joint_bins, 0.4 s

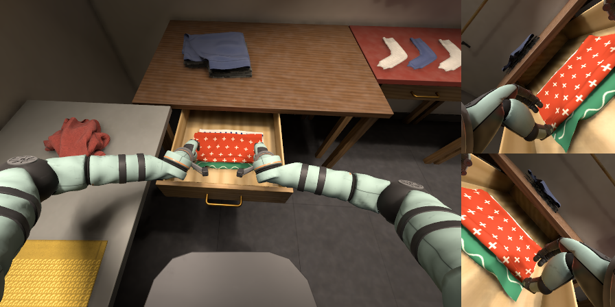R joints 48 34 -70 95 23 -82 111, 521 -97 699, 19 -1 -98, 98 -6 19, 34, tips 13 16 104, 17 63 105, 3 62 105. L joints 58 43 -84 95 21 -67 114, 535 132 696, 20 -1 -98, -98 7 -20, 34, tips 12 -16 104, 18 -63 105, 3 -62 105. Torso joints 214. Base. Head 0 49. Camera 153 0 1321, 53 0 -85, 0 -100 0

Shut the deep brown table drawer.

128 142 139 165 148 103 124 76 128 130 128 128 126 128 128 127 128 138 144 133 159 150 108 128 106 128 128 128 128 128 128 128 128 128 128 128 128 128 128 128
